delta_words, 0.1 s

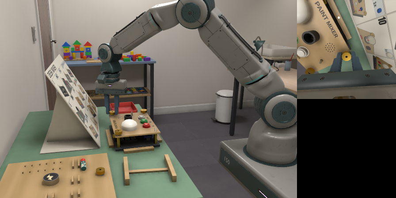R -139 348 1001, 0 100 0, -99 0 15, 23. Base. Camera 423, 0 29 96, 100 0 0

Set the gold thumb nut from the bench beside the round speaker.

R down 2 cw 32 close 23 B500500500
